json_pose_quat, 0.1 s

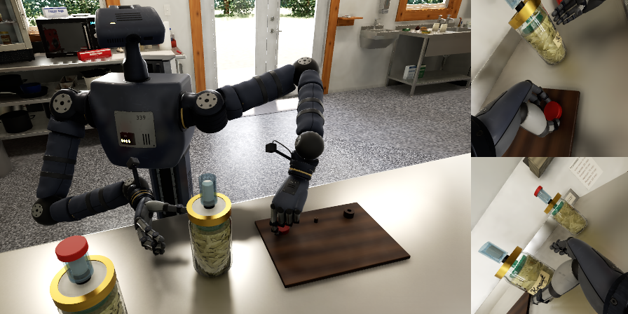R 405 198 89, 26 97 0, 97 -26 -1, 96, tips 15 -12 123, 21 106 124, 4 106 125, -13 107 122, -28 103 103. L 307 453 25, 0 0 -100, -89 46 0, 22, tips 15 -21 124, 15 -73 125, 6 -43 65, -10 -41 58, -21 -40 53. Camera 937 420 568, -87 -12 -48, -13 99 -2
{"right": {"position": [0.405, 0.198, 0.089], "rotation": [0.432, -0.563, -0.429, -0.559], "gripper": 0.096, "thumb": [0.015, -0.012, 0.123], "index": [0.021, 0.106, 0.124], "middle": [0.004, 0.106, 0.125], "ring": [-0.013, 0.107, 0.122], "little": [-0.028, 0.103, 0.103]}, "left": {"position": [0.307, 0.453, 0.025], "rotation": [0.000, -0.521, 0.853, 0.000], "gripper": 0.022, "thumb": [0.015, -0.021, 0.124], "index": [0.015, -0.073, 0.125], "middle": [0.006, -0.043, 0.065], "ring": [-0.010, -0.041, 0.058], "little": [-0.021, -0.040, 0.053]}}

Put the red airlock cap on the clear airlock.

{"right": {"position": [0.406, 0.198, 0.089], "little": [-0.028, 0.105, 0.102]}, "left": {"position": [0.307, 0.453, 0.029], "rotation": [-0.001, -0.521, 0.853, 0.001], "gripper": 0.007, "thumb": [0.016, -0.037, 0.120], "index": [0.017, -0.057, 0.121], "middle": [0.006, -0.043, 0.064], "ring": [-0.010, -0.041, 0.057], "little": [-0.021, -0.041, 0.052]}}
